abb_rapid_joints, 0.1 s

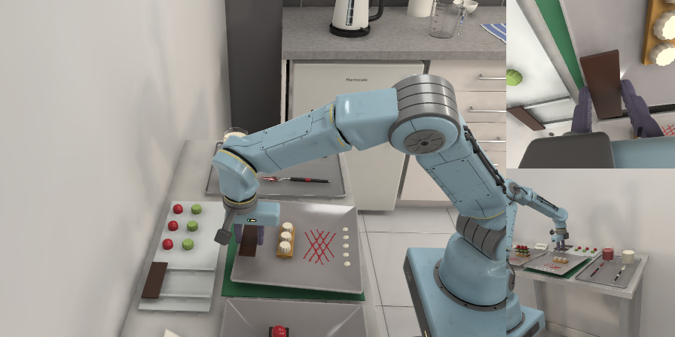R joints -31 35 -40 96 7 68 57, 582 35 64, 1 0 -100, -100 6 -1, 34. Torso joints 434. Camera 507 718 728, 6 -81 -58, -100 -6 -2
MoveAbsJ [-30.6,35.4,-39.9,95.8,7.2,67.9,56.9], vmax, fine, tool0;
g_MoveTo 33.8;
Set_torso [433.7];

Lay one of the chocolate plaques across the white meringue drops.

MoveAbsJ [-31.6,30.3,-41.7,105.4,7.3,62.6,56.5], vmax, fine, tool0;
g_MoveTo 32.7;
